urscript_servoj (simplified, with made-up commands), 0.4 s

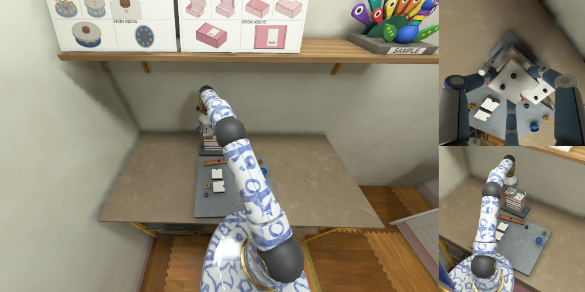R joints -26 56 -13 49 12 73 95, 655 228 177, 5 3 -100, 19 -98 -2, 62, tips 0 -36 146, 35 18 146, -36 19 146. Torso joints 575. Base. Camera 19 152 776, 66 1 -75, 1 -100 0
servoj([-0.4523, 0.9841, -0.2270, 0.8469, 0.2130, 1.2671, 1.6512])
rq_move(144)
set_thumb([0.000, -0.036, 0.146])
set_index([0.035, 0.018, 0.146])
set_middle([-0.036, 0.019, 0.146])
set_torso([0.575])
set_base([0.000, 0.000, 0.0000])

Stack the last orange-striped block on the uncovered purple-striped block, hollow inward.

servoj([-0.4464, 1.0162, -0.2228, 0.7895, 0.2178, 1.2924, 1.6578])
rq_move(170)
set_thumb([0.000, -0.035, 0.145])
set_index([0.026, 0.016, 0.145])
set_middle([-0.027, 0.017, 0.145])
set_base([0.000, 0.000, 0.0001])
